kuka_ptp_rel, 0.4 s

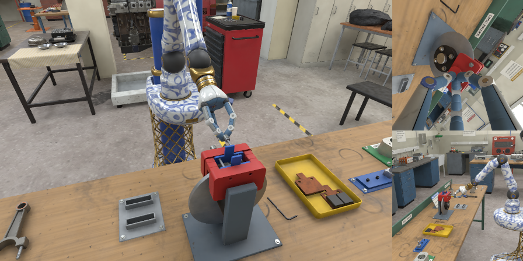R joints -3 14 0 125 0 -13 0, 619 25 238, 82 4 -57, 57 2 82, 1, tips 0 -12 148, 9 2 144, -4 -1 145. Torso joints 521. Base. Camera 1099 -190 608, -79 22 -56, 28 96 -1

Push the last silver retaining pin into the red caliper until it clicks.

PTP_REL {A1 0.53, A2 4.09, A3 0.38, A4 -6.88, A5 -0.50, A6 2.73, A7 0.31}
GRIP(0.0)
SET_thumb({thumb_x 0.0, thumb_y -0.7, thumb_z -0.9})
SET_index({index_x -3.8, index_y -2.4, index_z -2.0})
SET_middle({middle_x 4.0, middle_y -0.9, middle_z -2.4})
SET_base({forward 0.3, left 0.0, turn_left 0.00})
